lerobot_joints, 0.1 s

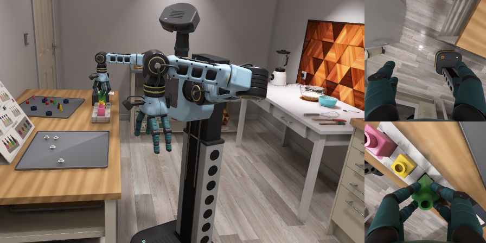R joints 91 123 -92 95 89 -89 36, 197 -653 966, 0 0 -100, 42 -91 0, 17, tips 19 -16 130, 19 17 131, -19 18 130, -19 -17 130. L joints 1 109 14 106 112 -99 109, 388 418 1124, 0 0 -100, 0 -100 0, 112, tips 19 66 131, 19 -66 131, -19 -66 131, -19 66 131. Torso joints 707. Base. Camera 772 1170 1482, -51 -79 -33, -85 52 7
{"right_j1.pos": 91.1, "right_j2.pos": 123.4, "right_j3.pos": -91.7, "right_j4.pos": 94.5, "right_j5.pos": 89.2, "right_j6.pos": -89.2, "right_j7.pos": 36.4, "right_grip.pos": 15, "right_thumb_x.pos": 19.2, "right_thumb_y.pos": -15.5, "right_thumb_z.pos": 130.2, "right_index_x.pos": 18.6, "right_index_y.pos": 17.2, "right_index_z.pos": 130.7, "right_middle_x.pos": -18.6, "right_middle_y.pos": 17.9, "right_middle_z.pos": 130.4, "right_ring_x.pos": -18.6, "right_ring_y.pos": -16.8, "right_ring_z.pos": 130.4, "left_j1.pos": 0.7, "left_j2.pos": 108.5, "left_j3.pos": 14.1, "left_j4.pos": 105.6, "left_j5.pos": 112.1, "left_j6.pos": -98.5, "left_j7.pos": 109.5, "left_grip.pos": 100, "left_thumb_x.pos": 18.6, "left_thumb_y.pos": 66.1, "left_thumb_z.pos": 131.1, "left_index_x.pos": 18.6, "left_index_y.pos": -66.1, "left_index_z.pos": 131.0, "left_middle_x.pos": -18.6, "left_middle_y.pos": -66.1, "left_middle_z.pos": 131.0, "left_ring_x.pos": -18.6, "left_ring_y.pos": 66.1, "left_ring_z.pos": 131.0, "t1.pos": 706.7, "forward.pos": 0.0, "left.pos": 0.0, "turn_left.pos": 0.0}

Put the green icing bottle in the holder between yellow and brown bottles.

{"right_j1.pos": 91.1, "right_j2.pos": 123.5, "right_j3.pos": -93.0, "right_j4.pos": 94.8, "right_j5.pos": 89.1, "right_j6.pos": -87.9, "right_j7.pos": 36.0, "right_grip.pos": 2, "right_thumb_x.pos": 18.4, "right_thumb_y.pos": -2.4, "right_thumb_z.pos": 125.1, "right_index_x.pos": 20.6, "right_index_y.pos": -5.8, "right_index_z.pos": 119.7, "right_middle_x.pos": -16.6, "right_middle_y.pos": -3.1, "right_middle_z.pos": 121.4, "right_ring_x.pos": -16.6, "right_ring_y.pos": 3.2, "right_ring_z.pos": 121.4, "left_j1.pos": 0.7, "left_j2.pos": 108.5, "left_j3.pos": 14.0, "left_j4.pos": 105.6, "left_j5.pos": 112.0, "left_j6.pos": -98.6, "left_j7.pos": 109.5, "left_grip.pos": 100, "left_thumb_x.pos": 18.6, "left_thumb_y.pos": 66.1, "left_thumb_z.pos": 131.1, "left_index_x.pos": 18.6, "left_index_y.pos": -66.1, "left_index_z.pos": 131.0, "left_middle_x.pos": -18.6, "left_middle_y.pos": -66.1, "left_middle_z.pos": 131.0, "left_ring_x.pos": -18.6, "left_ring_y.pos": 66.1, "left_ring_z.pos": 131.0, "t1.pos": 706.8, "forward.pos": 0.0, "left.pos": 0.0, "turn_left.pos": 0.0}
